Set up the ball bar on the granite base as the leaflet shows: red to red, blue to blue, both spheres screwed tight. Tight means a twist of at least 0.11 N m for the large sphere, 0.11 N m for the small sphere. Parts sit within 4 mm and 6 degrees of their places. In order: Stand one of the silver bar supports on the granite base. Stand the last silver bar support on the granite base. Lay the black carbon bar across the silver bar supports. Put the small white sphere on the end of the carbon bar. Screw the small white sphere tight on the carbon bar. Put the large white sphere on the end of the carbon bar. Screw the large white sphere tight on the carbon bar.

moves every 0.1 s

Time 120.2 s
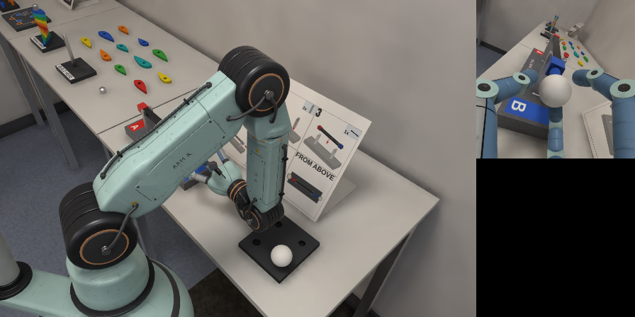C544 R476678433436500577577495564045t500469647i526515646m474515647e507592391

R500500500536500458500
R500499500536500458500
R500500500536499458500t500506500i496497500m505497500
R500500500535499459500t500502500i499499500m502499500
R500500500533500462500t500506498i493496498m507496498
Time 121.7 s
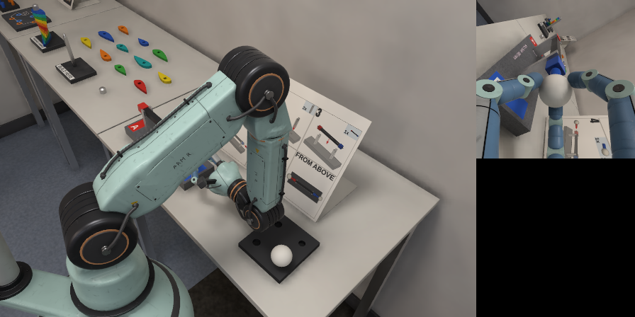C544 R476678433436500576570459559033t500475645i522511645m480512645e507592391

R500500500464501541500
R500500499464500542500
R500500499464500542500
R500500500464500541500
R500499500465501541500
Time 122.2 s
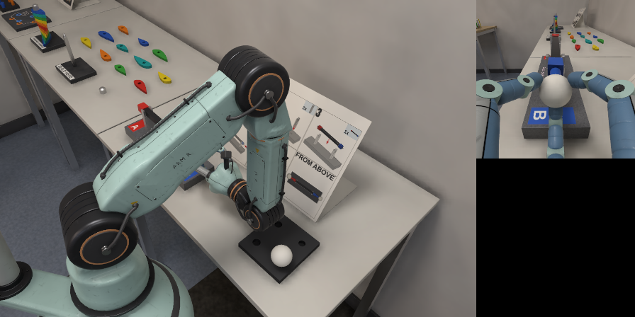C544 R476678433435500576562558552033t500475645i521512645m480512645e507592391

R500500500465501541500
R500500500464500542500
R500500500465500541500
R500500500464501541500
R500500500463501542500
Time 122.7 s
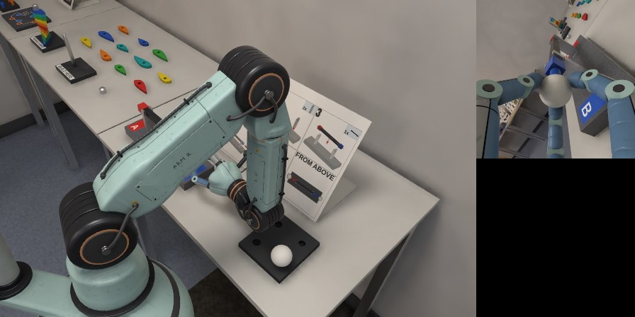C544 R476678433436500577493600494033t500475645i521512645m480512645e507592391

R500500500464500542500
R500500500465500542500
R500500500464501542500
R500500500464501541500
R500500500464500541500
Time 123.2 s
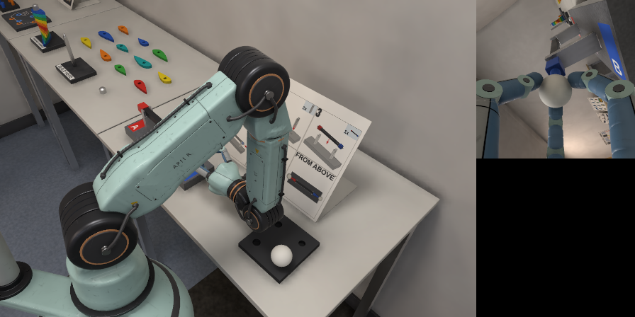C544 R476678433436500577430541442033t500475645i521512645m480512645e507592391

R500500500465500541500
R500500501464500541500
R500500501464500542500
R500500500464500541500
R500500500464500541500
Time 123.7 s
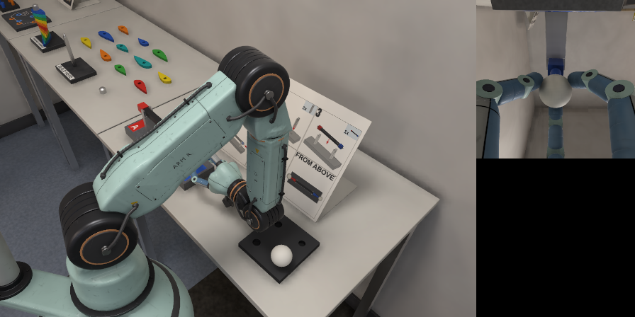C544 R476678433435500576437443447033t500475645i521512645m480512645e507592391

R500500500464501541500t500508497i489495495m510494495
R500500500464501542500t500503499i496498499m504498499
R500500500466500539500t500499500i501500500m499500500
R500500500479500524500t500497500i503501500m497501500
Ri502501500m498501500
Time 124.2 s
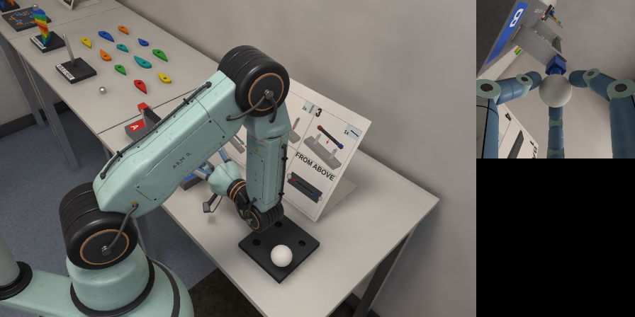C544 R476678433436500577488401490038t500473646i524512646m478513646e507592391

R500500500499500501500
Ri501501500m498501500
R500500500503500497500t500499501i501502501m497502501
R500500500515500482500t500498501i502502501
R500500500528499467500
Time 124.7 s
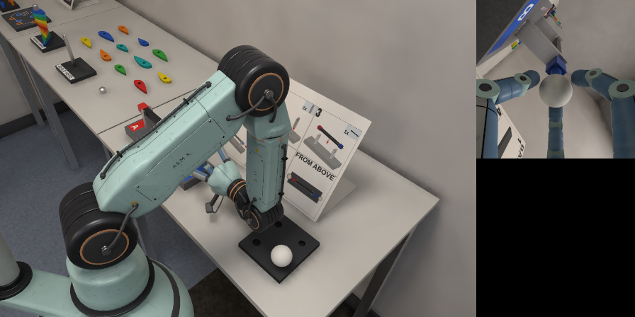C544 R476678433436500577470408476043t500471646i526515646m475515647e507592391

R500500500534499460500m499501500
R500501500536500458500t500499500
R500500500536500459500m499500500
R500500500535499459500
R500500500535500459500
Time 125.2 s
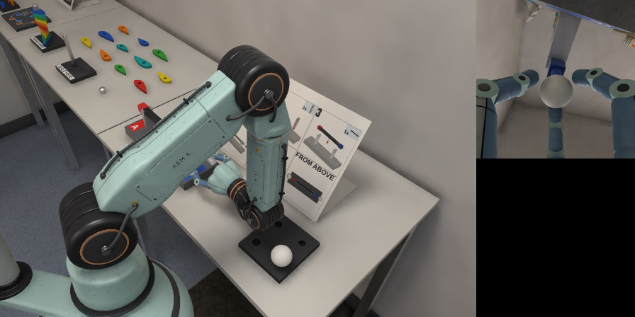C544 R476678433436500576424487436045t500470646i526515647m474515647e507592391

R500500500536500459500
R500500500535500460500
R500500500535500459500
R499500500536499458500
R500500500536499458500
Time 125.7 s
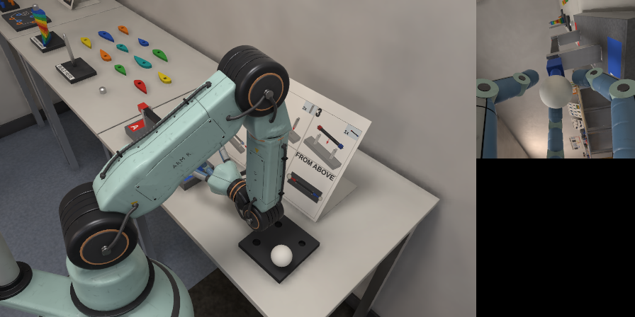C544 R475678433436500577447572455045t500470646i526515647m474515647e507592391

R500500500536500459500
R500500500535500459500
R500500500536500458500
R500500500536499459500
R500500500536499459500
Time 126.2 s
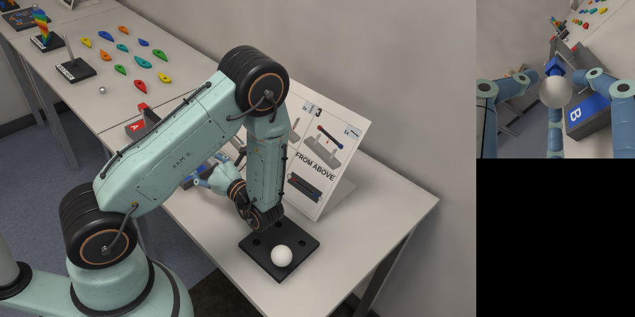C544 R475678433436500576528593524045t500470646i526515647m474515647e507592391

R500500500536500458500
R500500500535500459500
R500500500536500458500
R500500500536499459500
R500500500535499459500
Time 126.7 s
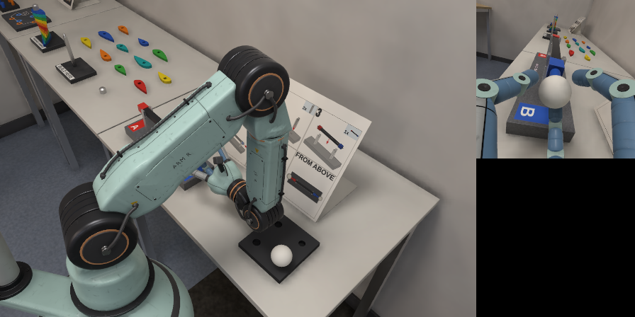C544 R475678433436500576576516564045t500470646i526515647m474515647e507592391

R500500500536500458500
R500500500536500458500
R500500500535500459500
R500500500536499458500t500506500i495497500m505497500
R500500500536499458500t500501500i498499500m502499500
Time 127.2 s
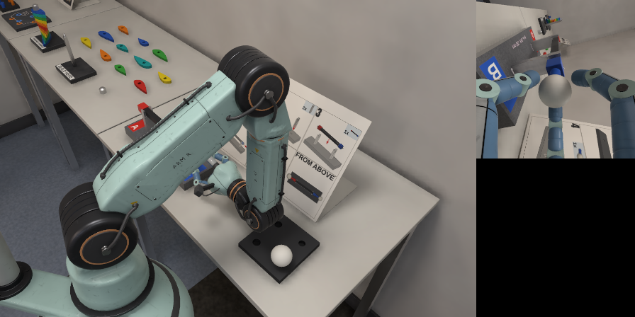C544 R475678433436500577548422540040t500472646i524514647m476514647e507592391

R500500500533500462500t500506498i492496497m508496497
R500500500520500477500t500505500i495498500m504498500
R500500500507500492500t500504501i499500501
Rt500501499i497497499m503498499
Rt500506497i490493495m510494495
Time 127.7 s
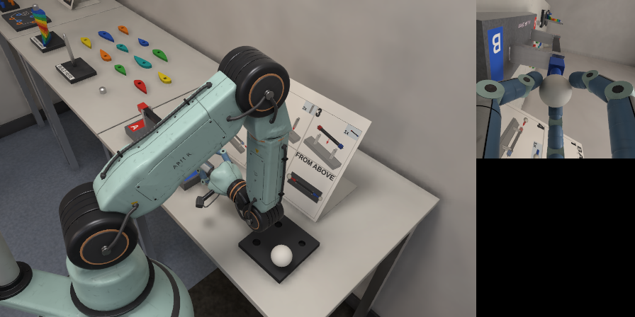C544 R476678433436500577523404519035t500474647i521513647m478512646e507592391

R500500500497500503500t500511494i484489491m516491491
R500500500485500517500i486491493m515493493
R500500500472500532500
R500500500465500540500m513493494
R500500500465500541500m513492494
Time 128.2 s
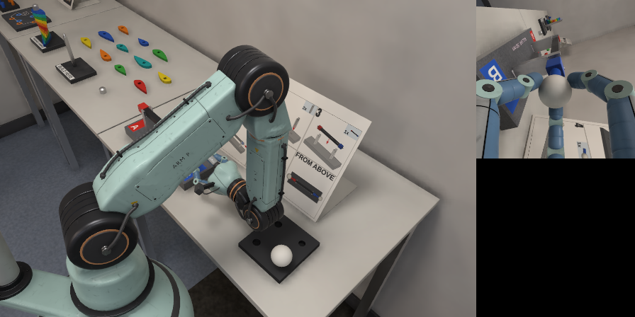C544 R475678434436500576562441552032t500475645i521512646m480512645e507592391

R500500500464501542500
R500500500465501541500
R500500500465500541500
R500500500465500541500
R500500500464500541500
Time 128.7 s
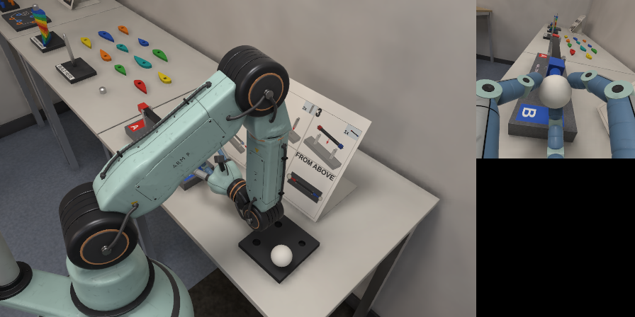C544 R475678434436500577571539559032t500475645i521512646m480512645e507592391

R500500500465501541500
R500500500464501542500
R500500500465500541500
R500499500465500541500
R500500500465501541500
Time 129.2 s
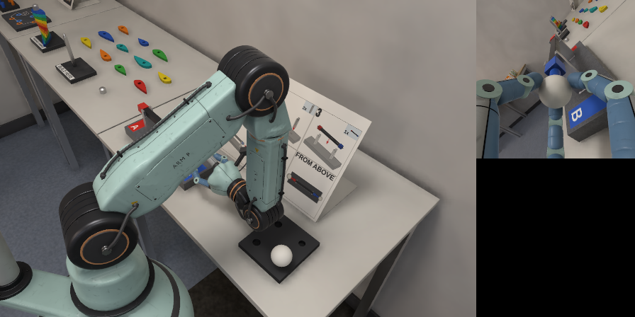C544 R475678434436500576511599509032t500475645i521512646m480512645e507592391

R500500500465501541500
R500500500467500538500
R500499500479500524500
hold
R500500500499500501500
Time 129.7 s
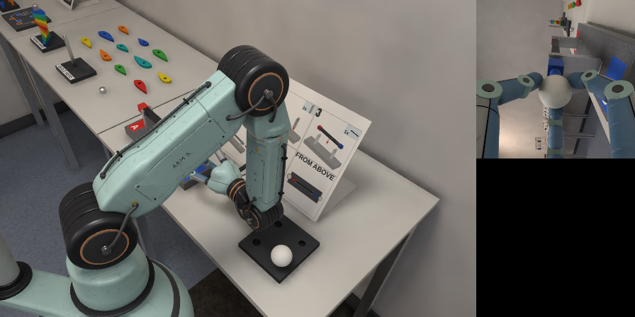C544 R475678434436500577467590472032t500475645i521512646m480512645e507592391

hold
hold
R500500500493500508500
R500500500486500516500
R500500500483501519500
R500500500483501519500
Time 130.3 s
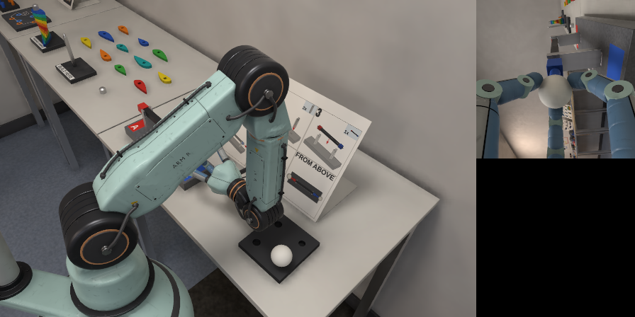C544 R475678434435500576453579460032t500475645i521512646m480512645e507592391

R500500500484500519500t500510496i485492493
R500500500484500520500
R500500500483500520500
R500500500483500519500
R500500500484500519500
